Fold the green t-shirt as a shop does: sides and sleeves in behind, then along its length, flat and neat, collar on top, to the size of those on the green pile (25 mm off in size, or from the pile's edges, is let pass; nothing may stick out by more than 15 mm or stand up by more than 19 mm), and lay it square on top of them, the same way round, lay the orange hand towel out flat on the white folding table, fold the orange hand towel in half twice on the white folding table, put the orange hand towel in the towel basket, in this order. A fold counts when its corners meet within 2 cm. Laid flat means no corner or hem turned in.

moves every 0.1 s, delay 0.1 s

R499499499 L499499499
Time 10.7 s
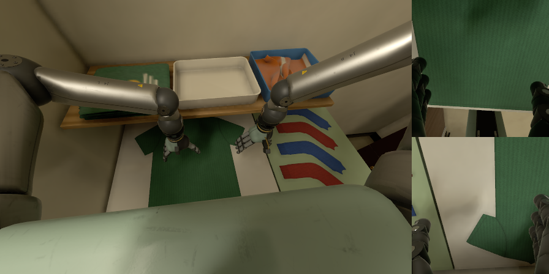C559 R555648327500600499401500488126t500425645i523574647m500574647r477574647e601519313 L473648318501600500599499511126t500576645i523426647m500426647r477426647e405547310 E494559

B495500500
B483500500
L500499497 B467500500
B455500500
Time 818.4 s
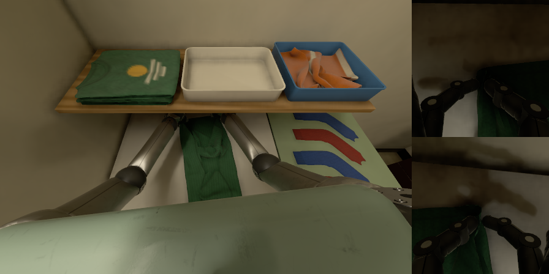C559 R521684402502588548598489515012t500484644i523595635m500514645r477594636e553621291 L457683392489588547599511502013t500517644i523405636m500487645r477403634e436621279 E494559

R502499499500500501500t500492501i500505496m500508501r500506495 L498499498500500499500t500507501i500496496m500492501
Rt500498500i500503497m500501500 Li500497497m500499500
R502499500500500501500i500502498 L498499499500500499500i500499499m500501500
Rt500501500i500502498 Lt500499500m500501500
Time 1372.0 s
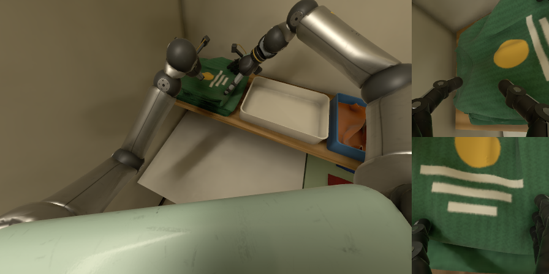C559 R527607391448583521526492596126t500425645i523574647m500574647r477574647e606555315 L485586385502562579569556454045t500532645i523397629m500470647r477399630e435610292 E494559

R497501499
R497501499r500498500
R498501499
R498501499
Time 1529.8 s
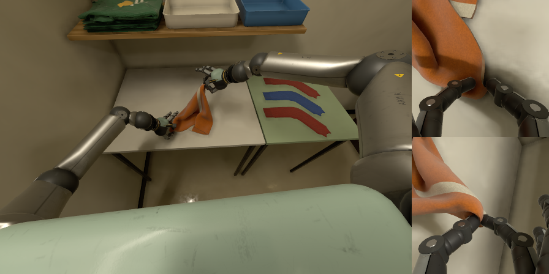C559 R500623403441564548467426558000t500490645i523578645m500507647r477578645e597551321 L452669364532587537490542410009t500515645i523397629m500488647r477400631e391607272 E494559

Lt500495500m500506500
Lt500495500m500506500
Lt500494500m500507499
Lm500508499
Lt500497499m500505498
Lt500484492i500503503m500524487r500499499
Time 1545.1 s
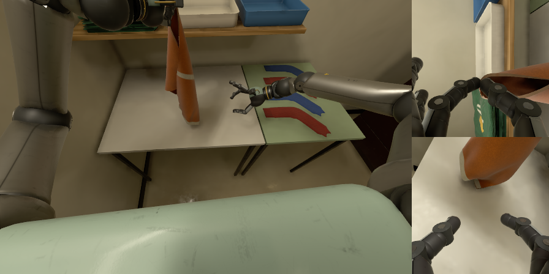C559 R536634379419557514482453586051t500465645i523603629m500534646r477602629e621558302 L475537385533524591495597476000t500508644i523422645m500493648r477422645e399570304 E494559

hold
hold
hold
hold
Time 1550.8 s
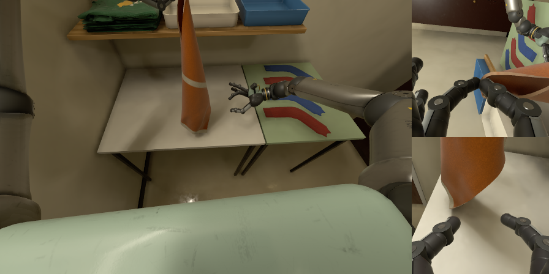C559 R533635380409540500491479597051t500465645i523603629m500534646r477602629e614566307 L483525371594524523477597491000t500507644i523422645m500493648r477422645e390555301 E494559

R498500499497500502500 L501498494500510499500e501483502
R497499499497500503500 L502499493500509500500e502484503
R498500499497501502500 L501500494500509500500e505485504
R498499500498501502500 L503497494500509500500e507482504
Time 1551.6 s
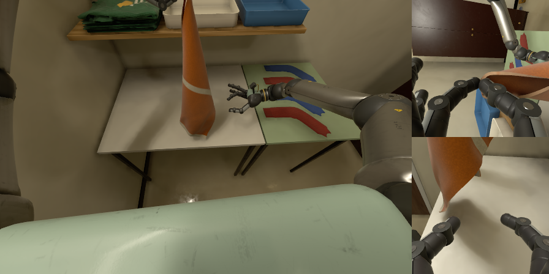C559 R532636381406534497493489599051t500465645i523603629m500534646r477602629e610570309 L485525366597524496476597498000t500507643i523422645m500493648r477422645e393540303 E494559

R498500499497500502500 L502498494501508500500
R498500499497500502500 L502499494500508500500e511481504
R498500499498500501500 L502499495500507500500e510482503
Le505488501
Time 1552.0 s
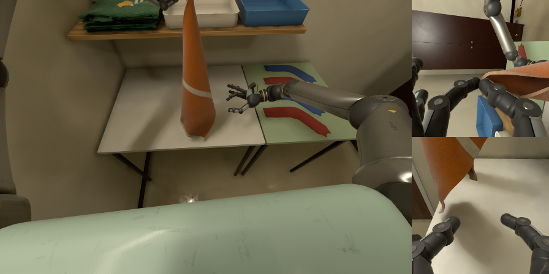C559 R531636381405531496493492599051t500465645i523603629m500534646r477602629e609572309 L486525364596524484476597501000t500507643i523422645m500493648r477422645e397533304 E494559

hold
hold
hold
L499499498
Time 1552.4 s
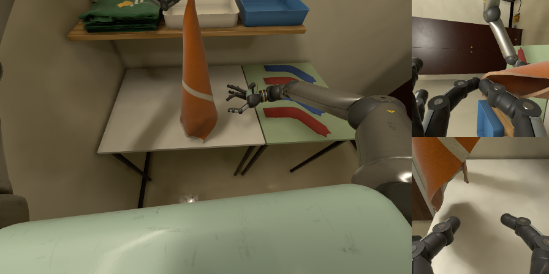C559 R531636381405531496493493600051t500465645i523603629m500534646r477602629e609572309 L486525364595524482475597502000t500507643i523422645m500493648r477422645e397532304 E494559

hold
hold
hold
hold
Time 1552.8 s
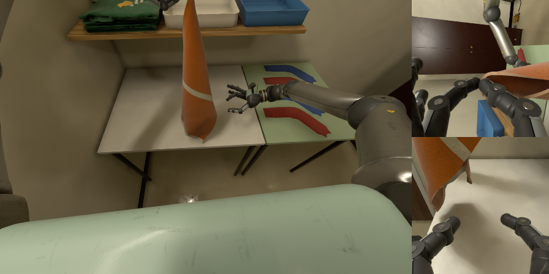C559 R531636381405531496493493600051t500465645i523603629m500534646r477602629e609572309 L486525364595525482475597502000t500507643i523422645m500493648r477422645e397532304 E494559

hold
hold
hold
hold
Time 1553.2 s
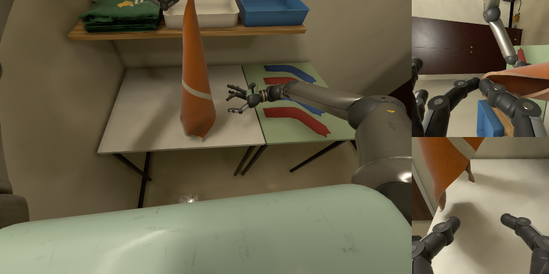C559 R531636381405531496493493600051t500465645i523603629m500534646r477602629e609572309 L486525364595525482475597502000t500507643i523422645m500493648r477422645e397532304 E494559

hold
hold
hold
hold
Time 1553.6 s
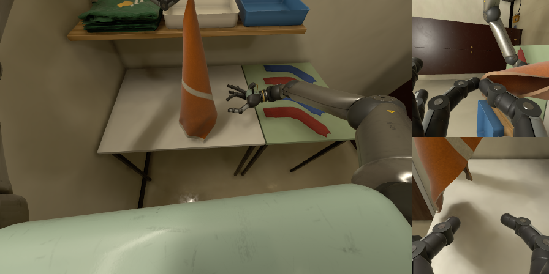C559 R531636381405531496493493600051t500465645i523603629m500534646r477602629e609572309 L486525364595525482475597502000t500507643i523422645m500493648r477422645e397532304 E494559

hold
hold
hold
hold
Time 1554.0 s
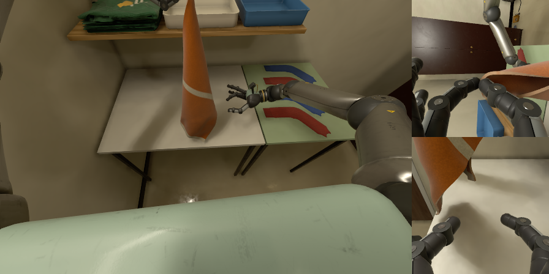C559 R531636381405531496493493600051t500465645i523603629m500534646r477602629e609572309 L486525364595525482475597502000t500507643i523422645m500493648r477422645e397532304 E494559

hold
hold
hold
hold
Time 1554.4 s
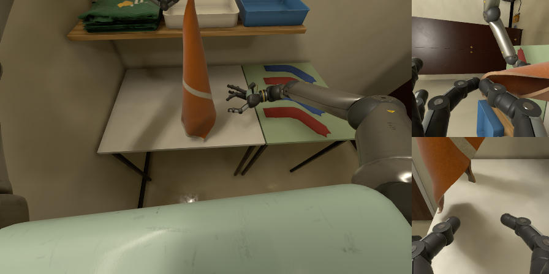C559 R531636381405531496493493600051t500465645i523603629m500534646r477602629e609572309 L486525364595525482475597502000t500507643i523422645m500493648r477422645e397532304 E494559

hold
hold
hold
hold
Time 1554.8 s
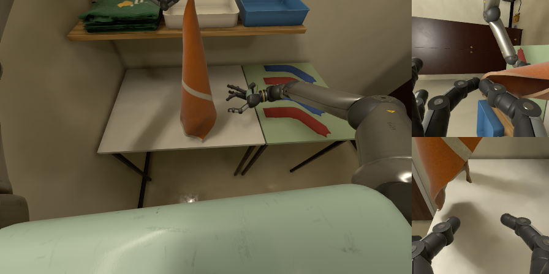C559 R531636381405531496493493600051t500465645i523603629m500534646r477602629e609572309 L486525364595525482475597502000t500507643i523422645m500493648r477422645e397532304 E494559

hold
hold
hold
hold
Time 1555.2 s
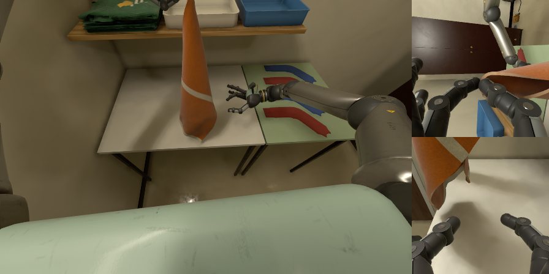C559 R531636381405531496493493600051t500465645i523603629m500534646r477602629e609572309 L486525364595525482475597502000t500507643i523422645m500493648r477422645e397532304 E494559

hold
hold
hold
hold
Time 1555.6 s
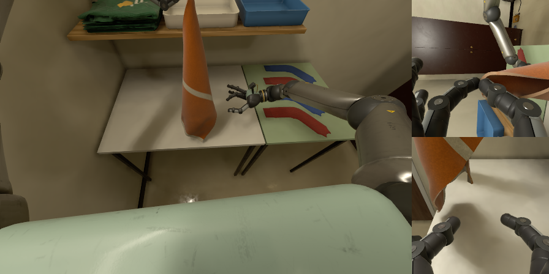C559 R531636381405531496493493600051t500465645i523603629m500534646r477602629e609572309 L486525364595525482475597502000t500507643i523422645m500493648r477422645e397532304 E494559

hold
hold
hold
hold
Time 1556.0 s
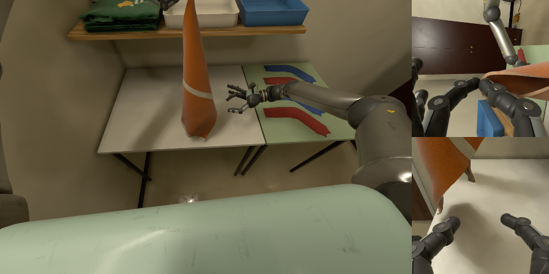C559 R531636381405531496493493600051t500465645i523603629m500534646r477602629e609572309 L486525364595525482475597502000t500507643i523422645m500493648r477422645e397532304 E494559

hold
hold
hold
hold
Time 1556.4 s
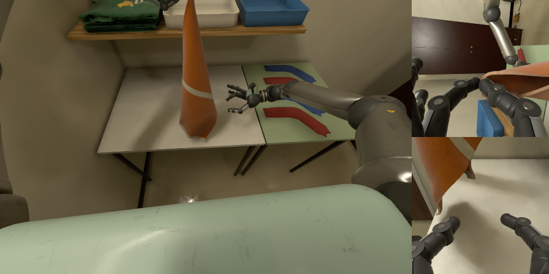C559 R531636381405531496493493600051t500465645i523603629m500534646r477602629e609572309 L486525364595525482475597502000t500507643i523422645m500493648r477422645e397532304 E494559

hold
hold
hold
hold
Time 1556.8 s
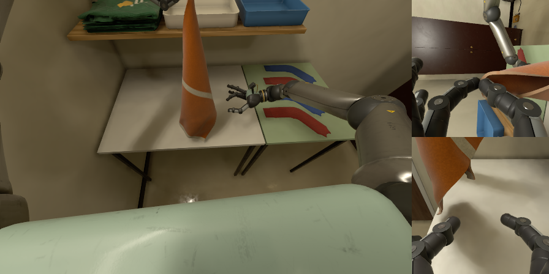C559 R531636381405531496493493600051t500465645i523603629m500534646r477602629e609572309 L486525364595525482475597502000t500507643i523422645m500493648r477422645e397532304 E494559

hold
hold
hold
hold
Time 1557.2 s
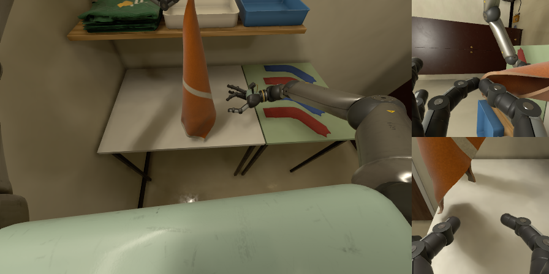C559 R531636381405531496493493600051t500465645i523603629m500534646r477602629e609572309 L486525364595525482475597502000t500507643i523422645m500493648r477422645e397532304 E494559

hold
hold
hold
hold
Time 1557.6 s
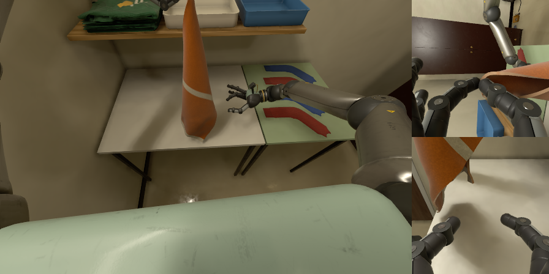C559 R531636381405531496493493600051t500465645i523603629m500534646r477602629e609572309 L486525364595525482475597502000t500507643i523422645m500493648r477422645e397532304 E494559

hold
hold
hold
hold
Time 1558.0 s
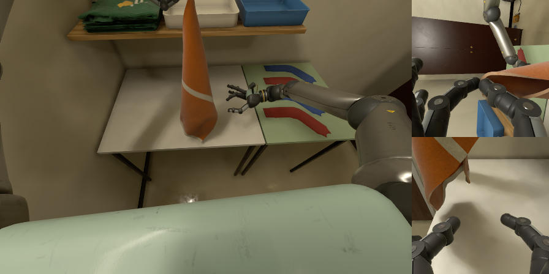C559 R531636381405531496493493600051t500465645i523603629m500534646r477602629e609572309 L486525364595525482475597502000t500507643i523422645m500493648r477422645e397532304 E494559

hold
hold
hold
hold
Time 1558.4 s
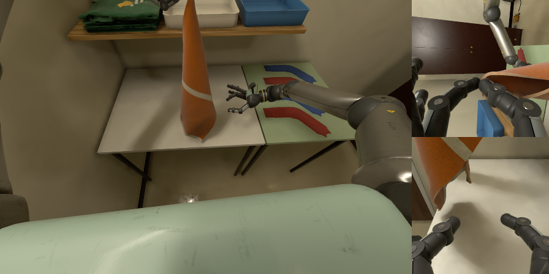C559 R531636381405531496493493600051t500465645i523603629m500534646r477602629e609572309 L486525364595525482475597502000t500507643i523422645m500493648r477422645e397532304 E494559

hold
hold
hold
hold
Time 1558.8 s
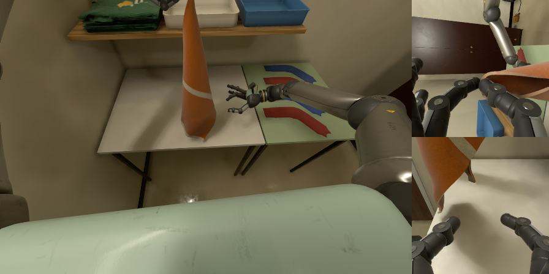C559 R531636381405531496493493600051t500465645i523603629m500534646r477602629e609572309 L486525364595525482475597502000t500507643i523422645m500493648r477422645e397532304 E494559

hold
hold
hold
hold
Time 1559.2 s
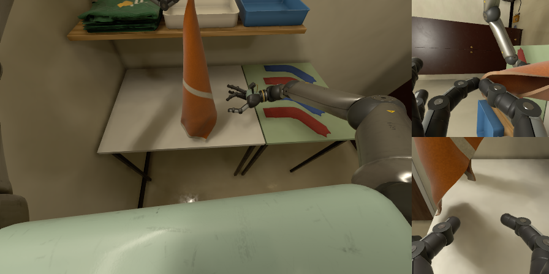C559 R531636381405531496493493600051t500465645i523603629m500534646r477602629e609572309 L486525364595525482475597502000t500507643i523422645m500493648r477422645e397532304 E494559

hold
hold
hold
hold
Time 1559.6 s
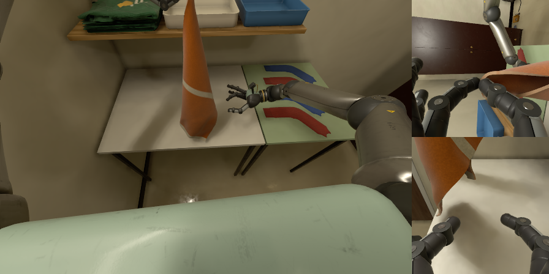C559 R531636381405531496493493600051t500465645i523603629m500534646r477602629e609572309 L486525364595525482475597502000t500507643i523422645m500493648r477422645e397532304 E494559

hold
hold
hold
hold
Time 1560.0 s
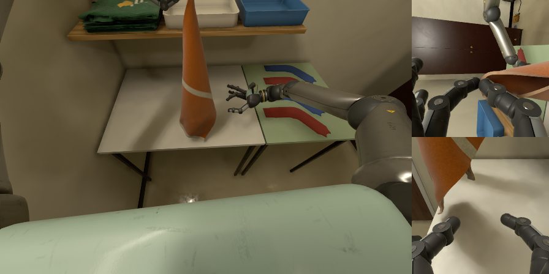C559 R531636381405531496493493600051t500465645i523603629m500534646r477602629e609572309 L486525364595525482475597502000t500507643i523422645m500493648r477422645e397532304 E494559

hold
hold
hold
hold
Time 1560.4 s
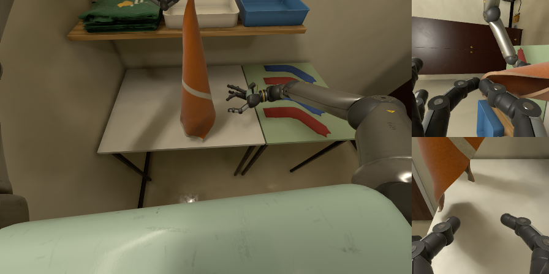C559 R531636381405531496493493600051t500465645i523603629m500534646r477602629e609572309 L486525364595525482475597502000t500507643i523422645m500493648r477422645e397532304 E494559

hold
hold
hold
hold
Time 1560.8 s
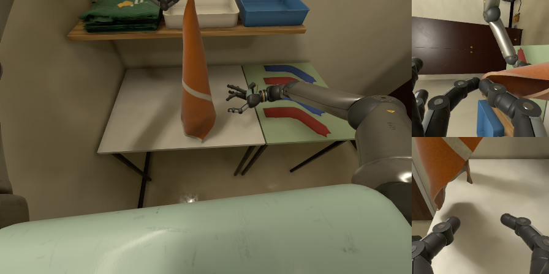C559 R531636381405531496493493600051t500465645i523603629m500534646r477602629e609572309 L486525364595525482475597502000t500507643i523422645m500493648r477422645e397532304 E494559

hold
hold
hold
hold
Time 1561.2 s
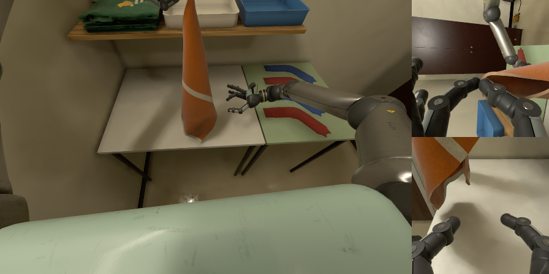C559 R531636381405531496493493600051t500465645i523603629m500534646r477602629e609572309 L486525364595525482475597502000t500507643i523422645m500493648r477422645e397532304 E494559

hold
hold
hold
hold
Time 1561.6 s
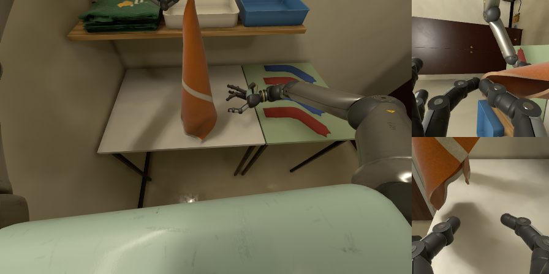C559 R531636381405531496493493600051t500465645i523603629m500534646r477602629e609572309 L486525364595525482475597502000t500507643i523422645m500493648r477422645e397532304 E494559

hold
hold
hold
hold
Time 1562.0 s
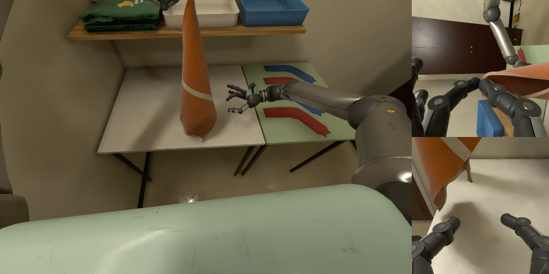C559 R531636381405531496493493600051t500465645i523603629m500534646r477602629e609572309 L486525364595525482475597502000t500507643i523422645m500493648r477422645e397532304 E494559

hold
hold
hold
hold
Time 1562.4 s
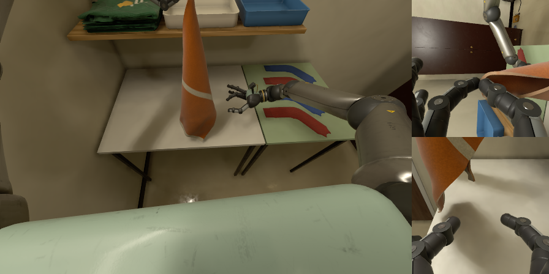C559 R531636381405531496493493600051t500465645i523603629m500534646r477602629e609572309 L486525364595525482475597502000t500507643i523422645m500493648r477422645e397532304 E494559

hold
hold
hold
hold
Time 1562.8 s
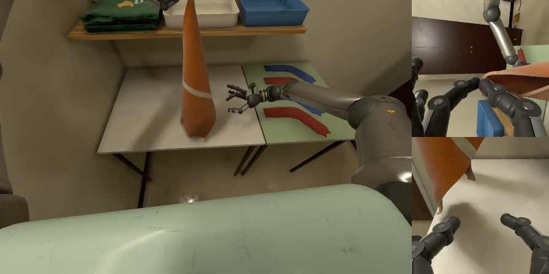C559 R531636381405531496493493600051t500465645i523603629m500534646r477602629e609572309 L486525364595525482475597502000t500507643i523422645m500493648r477422645e397532304 E494559

hold
hold
hold
hold
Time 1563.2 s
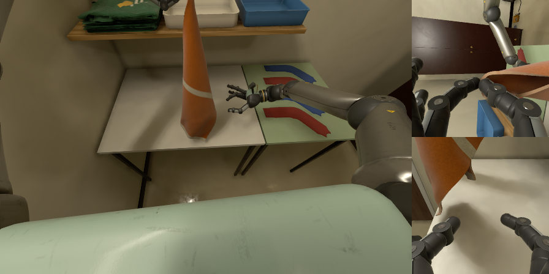C559 R531636381405531496493493600051t500465645i523603629m500534646r477602629e609572309 L486525364595525482475597502000t500507643i523422645m500493648r477422645e397532304 E494559

hold
hold
hold
hold
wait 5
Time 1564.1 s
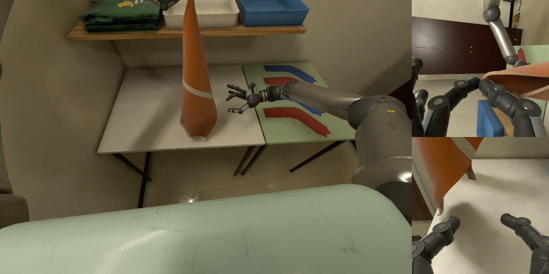C559 R531636381405531496493493600051t500465645i523603629m500534646r477602629e609572309 L486525364595525482475597502000t500507643i523422645m500493648r477422645e397532304 E494559

hold
hold
hold
R494500498499499502500t500498500m500502500
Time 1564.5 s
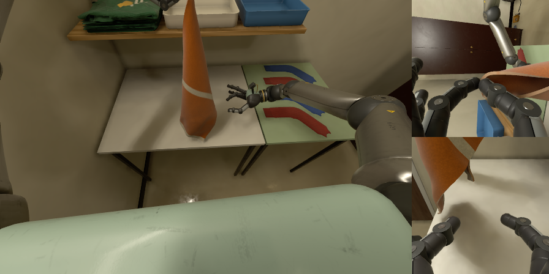C559 R531636381405531496493493600051t500465645i523603629m500534646r477602629e609572309 L486525364595525482475597502000t500507643i523422645m500493648r477422645e397532304 E494559

R488502497499498503500
R485503497499498503500
R484503497499497503500
R483504497499497503500t500499500
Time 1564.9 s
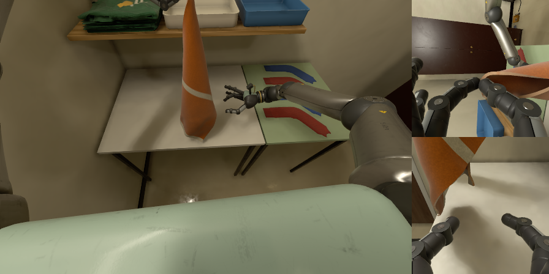C559 R526637380404527493491494599054t500463645i523603629m500535646r477602629e604575312 L486525364595525482475597502000t500507643i523422645m500493648r477422645e397532304 E494559

R482504496499497503500
R481504496499497503500
R481504496499496504500
R482504496499496504500
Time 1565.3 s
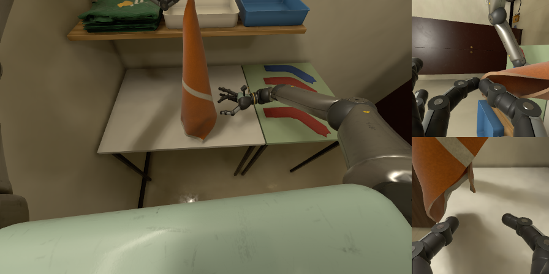C559 R518640379403522487486495599055t500463645i523603629m500535646r477602629e597579315 L486525364595525482475597502000t500507643i523422645m500493648r477422645e397532304 E494559

R482504496499497504500
R483504496499497503500
R484504496499497503500
R485503497499497503500
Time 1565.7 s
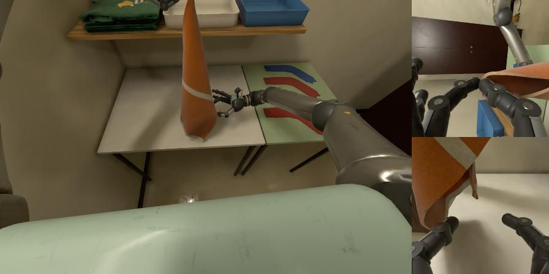C559 R512642378403517483482496598055t500463645i523603629m500535646r477602629e591582316 L486525364595525482475597502000t500507643i523422645m500493648r477422645e397532304 E494559

R487502497499498502500
R492500497499499501500
hold
hold
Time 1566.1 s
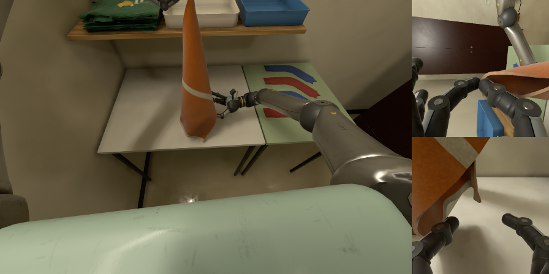C559 R507643377403514479479497598055t500463645i523603629m500535646r477602629e585584318 L486525364595525482475597502000t500507643i523422645m500493648r477422645e397532304 E494559

hold
hold
hold
hold
hold
